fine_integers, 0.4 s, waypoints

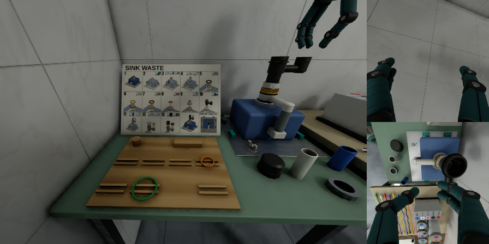R 380 -554 318, 2 -5 -100, 90 -44 4, 36, tips 0 -26 144, 12 27 146, -12 27 146. L 357 34 902, 91 40 -9, 0 -22 -97, 126, tips 0 75 145, 12 -74 147, -12 -74 147. Base. Head -27 29. Camera 186 -42 284, 78 -40 -48, -46 -89 0
37955,-55415,31770,26171,16374,-99,3581,0,-2611,14411,1152,2676,14575,-1151,2683,14558,35656,3408,90165,-15748,8129,-10172,12610,0,7514,14544,1151,-7408,14653,-1152,-7409,14653,0,0,0,-4742,4983

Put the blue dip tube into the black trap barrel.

27845,-55971,19751,26652,16168,-74,4545,0,-3212,14563,1152,3131,14713,-1152,3058,14685,35695,3410,90141,-15752,8135,-10169,12610,0,7515,14544,1151,-7409,14653,-1152,-7409,14653,-16,-6,3,-4737,4981
